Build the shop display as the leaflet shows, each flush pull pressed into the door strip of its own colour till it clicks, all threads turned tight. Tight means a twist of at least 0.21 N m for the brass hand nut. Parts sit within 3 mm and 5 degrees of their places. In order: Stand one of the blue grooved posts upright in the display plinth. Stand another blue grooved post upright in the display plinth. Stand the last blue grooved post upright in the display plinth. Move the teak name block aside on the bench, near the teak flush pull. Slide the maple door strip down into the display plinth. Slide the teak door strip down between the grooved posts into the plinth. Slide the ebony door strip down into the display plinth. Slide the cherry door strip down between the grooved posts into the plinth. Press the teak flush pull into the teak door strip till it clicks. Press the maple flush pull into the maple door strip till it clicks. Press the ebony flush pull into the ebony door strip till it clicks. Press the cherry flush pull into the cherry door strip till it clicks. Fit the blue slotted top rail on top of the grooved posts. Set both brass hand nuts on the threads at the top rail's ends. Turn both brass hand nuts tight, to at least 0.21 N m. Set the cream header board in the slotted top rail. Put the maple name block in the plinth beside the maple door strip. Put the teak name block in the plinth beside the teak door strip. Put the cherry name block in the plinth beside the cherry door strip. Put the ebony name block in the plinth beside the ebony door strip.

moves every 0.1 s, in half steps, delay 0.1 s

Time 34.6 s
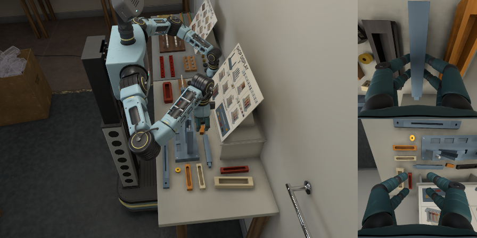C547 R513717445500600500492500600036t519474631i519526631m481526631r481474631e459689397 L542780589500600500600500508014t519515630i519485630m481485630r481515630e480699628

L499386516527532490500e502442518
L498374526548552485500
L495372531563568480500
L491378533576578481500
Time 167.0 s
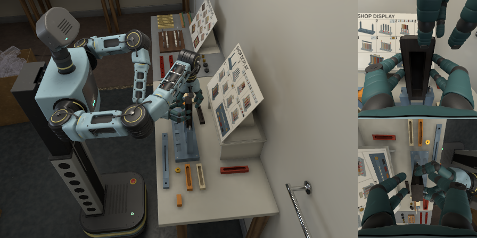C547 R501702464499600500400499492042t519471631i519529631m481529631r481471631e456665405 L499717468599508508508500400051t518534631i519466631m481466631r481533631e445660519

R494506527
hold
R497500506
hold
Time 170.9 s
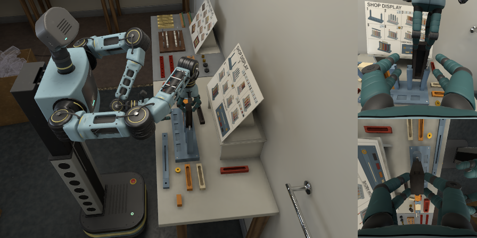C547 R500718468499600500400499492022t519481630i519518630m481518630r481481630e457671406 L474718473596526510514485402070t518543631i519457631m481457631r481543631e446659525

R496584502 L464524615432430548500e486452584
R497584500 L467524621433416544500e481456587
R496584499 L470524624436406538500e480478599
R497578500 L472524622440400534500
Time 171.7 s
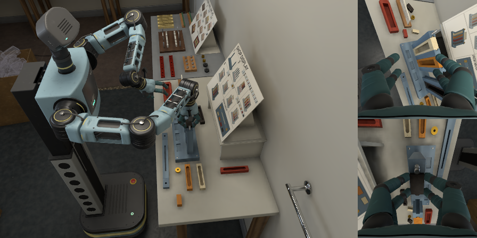C547 R500742469499600500400499492022t519481630i519518630m481518630r481481630e457682405 L462727515541580544590458492070t518543631i519457631m481457631r481543631e437658562

R496506499 L463520614452390512500
L464518610453390508500
L466518608456390505500
L467518604458390501500
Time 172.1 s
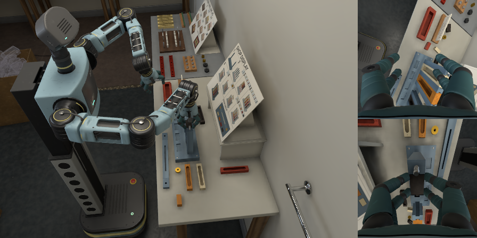C547 R500743469500600500400500492022t519480629i519518630m481518630r481481630e457682405 L456731533510594534575471559070t518543631i519457631m481457631r481543631e421665584

L467516601459390497500
R499502499 L471514594460394492500
L474510585464402491500
L479508571472418492500
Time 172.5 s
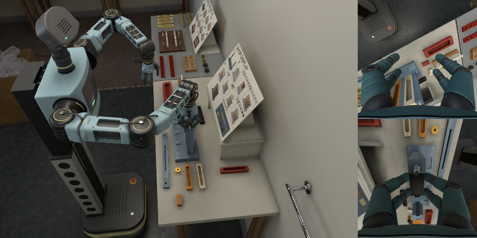C547 R500743469500600500400500492022t519480629i519518630m481518630r481481630e457682405 L450734551498600509516492598070t518543631i519457631m481457631r481543631e397673597

L484506554479436493500
L492504534486458495500
hold
L499500504499492499500
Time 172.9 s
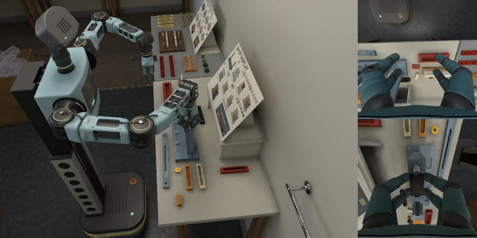C547 R500743469500600500400500492022t519480629i519518630m481518630r481481630e457682405 L448735557500600500492500600070t518543631i519457631m481457631r481543631e385676599

hold
hold
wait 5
L500498494
hold
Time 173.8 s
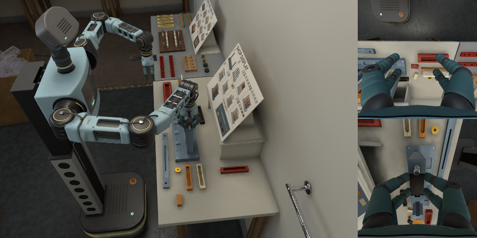C547 R500743469500600500400500492022t519480629i519518630m481518630r481481630e457682405 L448735557500600500492500600070t518543631i519457631m481457631r481543631e385676599

L500498494
hold
Rt500518493r500532483
hold
Rt500516494i500473486m500472485r500529485 Lt500502500i500498500m500498500r500502500
Rt500507498i500487495m500487495r500514495 Lt500503500i500497500m500497500r500503500
Rt500499500i500501500m500501500r500499500
Rt500497500i500503500m500503500r500497500
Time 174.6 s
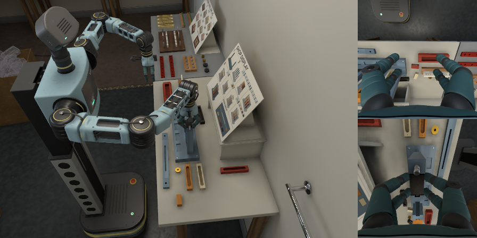C547 R500743469500600500400500492025t519479630i519520630m481520630r481479630e457682405 L449735557500600500492500600074t518546631i519455631m481455631r481545631e385676599

Rt500497500i500503500m500503500r500497500
Ri500502500r500498500 Li500499500r500501500
hold
hold
Rt500501500
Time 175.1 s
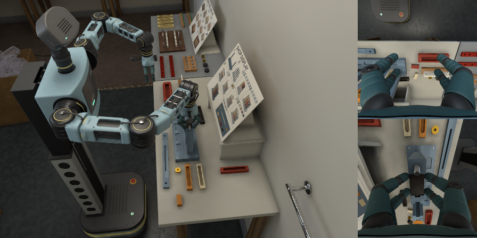C547 R500743469500600500400500492029t519477630i519522630m481522630r481477630e457682405 L449735557500600500492500600075t518546631i519454631m481454631r481546631e385676599

Rt500499500i500503500m500503500r500498500
Rt500498501i500504501m500504501r500497501
R497480497 L503510503499488501500
R497454497t500498501 L509524508497470503500
R494424492501504499500 L519546521499444504500
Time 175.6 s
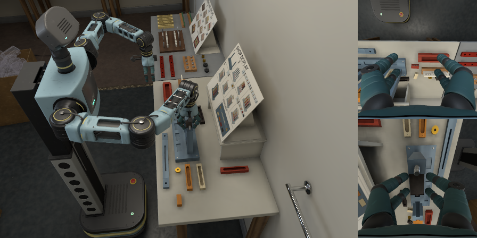C547 R500742469500600500400500492034t519475630i519525631m481525631r481474631e457681405 L449736557499600500488500599075t518546631i519454631m481454631r481546631e385676599

R488408480501510499500i500501500m500501500 L529564530500422506500
R476410455503524497500t500499500 L541582542500402506500
R462424430504542498500 L549592547502388504500
R447452399506560500500e465480389 L553600551503380503500e551508490
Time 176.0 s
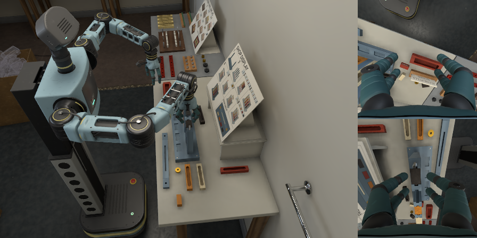C547 R498727465502600501400502501036t519474631i519526631m481526631r481474631e456675397 L455748563496600498444500583076t518546631i519454631m481454631r481546631e391678598

R432480377506572503500 L556600554504380498500e556508487
R423504363504580507500 L554594554507388496500
R418518360503584508500 L549584553508400494500
R418528360500588508500 L539568543507418493500
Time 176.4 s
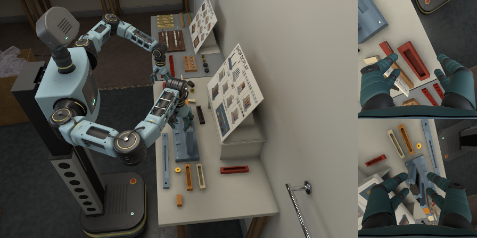C547 R487723444503600504409501542037t519473631i519526631m481526631r481474631e445675373 L464765572496600497404497528076t518546631i519454631m481454631r481546631e401679596

R419532362500588508500 L530552535506438494500
R418534363499588507500 L519530521506462494500
R419534365497588506500 L509514511504480496500
R424532374494584506500
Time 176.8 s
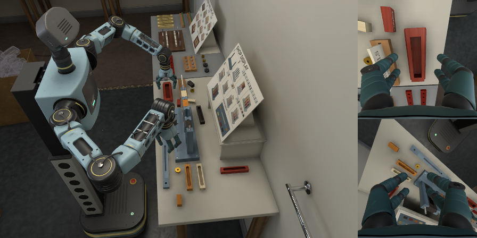C547 R474729421502600504442498582037t519473631i519526631m481526631r481474631e426678355 L470774578499600500400499493076t518546631i519454631m481454631r481546631e405682594

R431530387494576506500 L497500500500498497500
R443524409494562506500 L499498499
R455520432496548504500
R472512457497532503500
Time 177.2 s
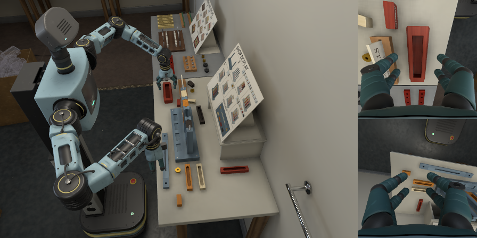C547 R463734402501600501482499598037t519473631i519526631m481526631r481474631e408678347 L469774578500600500400500492076t518546631i519454631m481454631r481546631e404682594

hold
hold
hold
R497500500
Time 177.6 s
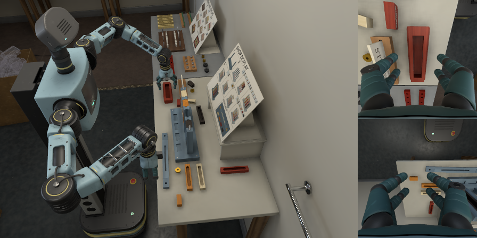C547 R461735398500600500492500600037t519473631i519526631m481526631r481474631e405678346 L470774578500600500400500492076t518546631i519454631m481454631r481546631e404682594

hold
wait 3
R499500499 L499500501
R498500496 L497500503
hold
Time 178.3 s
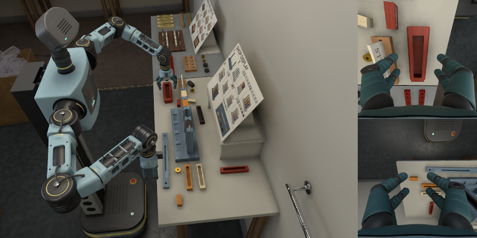C547 R461735398500600500492500600037t519473631i519526631m481526631r481474631e405678346 L470774578500600500400500492076t518546631i519454631m481454631r481546631e404682594

hold
hold
L497512500
L497526500
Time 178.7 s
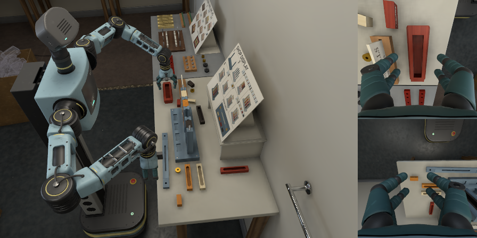C547 R461735398500600500492500600037t519473631i519526631m481526631r481474631e405678346 L470774579500600500400500492076t518546631i519454631m481454631r481546631e404682594

L494546500
L494556500
L496560502
L497556500
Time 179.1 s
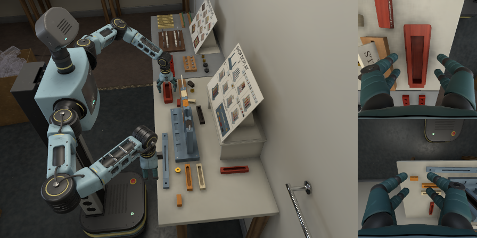C547 R461735398500600500492500600037t519473631i519526631m481526631r481474631e405678346 L469783579500600500400500492076t518546631i519454631m481454631r481546631e407685593

L497544500e524514487
L497532500
L497516500
hold
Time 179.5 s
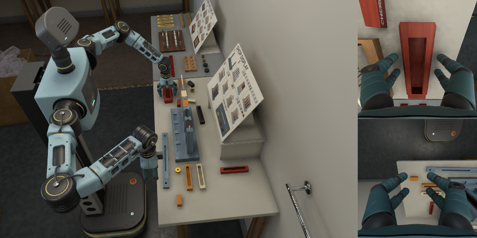C547 R461735398500600500492500600037t519473631i519526631m481526631r481474631e405677346 L469790579500600500400500492076t518546631i519454631m481454631r481546631e410687591

L499500499500500500500
Lt500493500i500506500m500506500r500494500
Lt500487500i500512500m500512500r500488500
Lt500487500i500512500m500512500r500488500
Lt500499500i500502500m500502500r500498500
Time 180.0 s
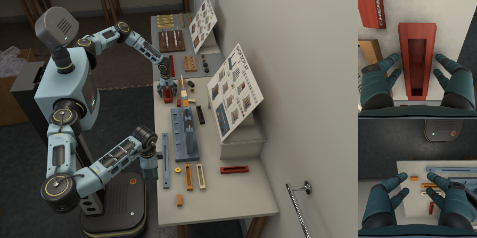C547 R461735398500600500492500600037t519473631i519526631m481526631r481474631e405677346 L469790579500600500400500492061t518538631i519461631m481461631r481539631e411687591

Lt500493500i500511499m500512499r500489499
Lt500483496i500526494m500526494r500475494
Lt500473493i500540487m500540487r500461487
Lt500474492i500539486m500539486r500462486
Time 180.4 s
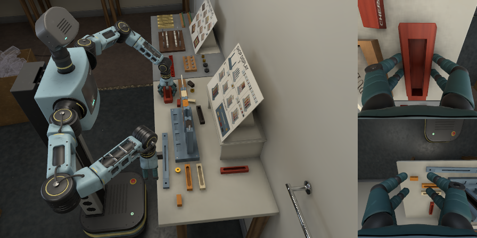C547 R461735398500600500492500600037t519473631i519526631m481526631r481474631e405677346 L469790579500600500400500492052t518534631i519465631m481465631r481534631e411687591

L497498500t500475493
Lr500463487
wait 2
R507490515500488500500t500498500i500503500m500503500r500497500 L497476500
R519480532501474501500 L497452500
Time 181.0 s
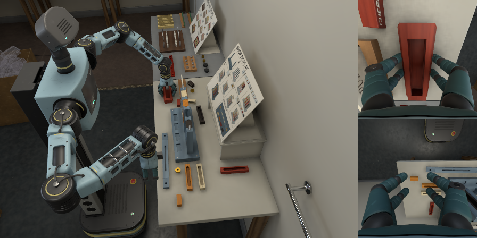C547 R461735398500600500491500600037t519473631i519527631m481527631r481474631e405677346 L469789579500600500400500492051t518533630i519465631m481465631r481533631e410687591

R538466556503454500500t500498500 L500428500
R550454572503440500500m500501500 L500414497500504500500
R561444592506426500500e610486550 L501396487504520498500e479482513
R569436605506418500500 L501380473508542497500e468464516
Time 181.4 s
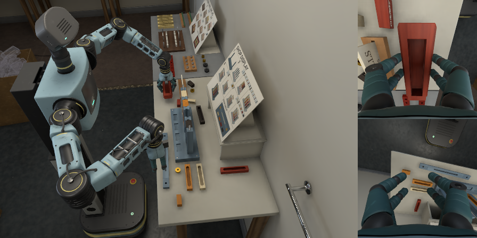C547 R471726412498600502454497589042t519471631i519529631m481529631r481471631e420677351 L469773578501600501400501498051t518533630i519465631m481465631r481533631e404682594

R572430610503414500500 L502374455517572494500e478462512
R570428612501412499500 L503376439525594494500
R570428612501414499500 L504388429534608494500
R570428612503414497500 L507398426538612495500
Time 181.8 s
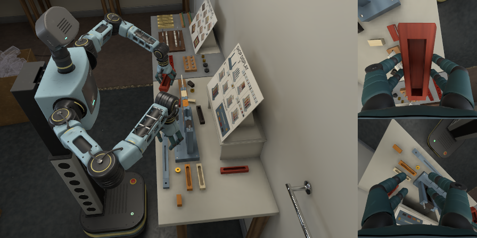C547 R482716429496600502419496559042t519471631i519529631m481529631r481471631e440672367 L470755570508599512410502543051t518533630i519465631m481465631r481533631e401676596

R570428612501418496500 L510408426544612495500
R567428609500420494500 L515414426548612496500e538466484
R563434602500430494500e551460621 L517418425554608496500
R556442589500440494500 L520422425559604496500
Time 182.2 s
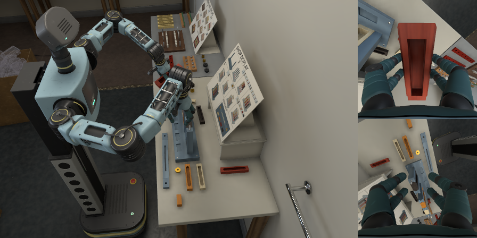C547 R494704448496600500401496515042t519471631i519529631m481529631r481471631e452667388 L473740558524593528455485588051t518533630i519465631m481465631r481533631e406671594

R544452570501456493500 L522424425564600497500
R531466552501468493500 L525430422568598499500
R519480529501482493500 L527436420572594500500
L529444417576592501500
